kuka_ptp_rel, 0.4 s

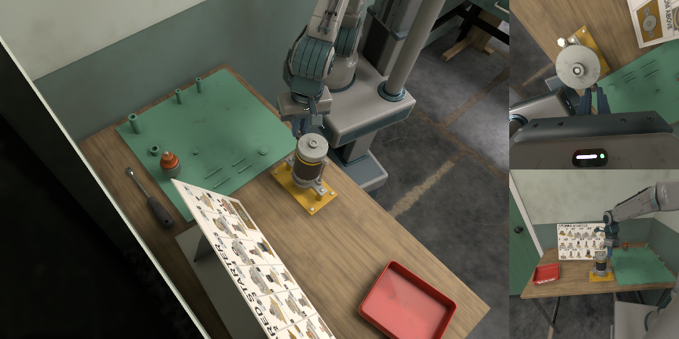R joints -45 5 -3 113 0 62 146, 355 267 185, 0 0 -100, 97 -24 0, 10. Torso joints 423. Camera 701 711 910, -24 -46 -86, -90 44 1

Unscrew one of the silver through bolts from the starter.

PTP_REL {A1 2.62, A2 0.35, A3 2.39, A4 -0.39, A5 -0.30, A6 -0.09, A7 -33.77}
GRIP(0.0)
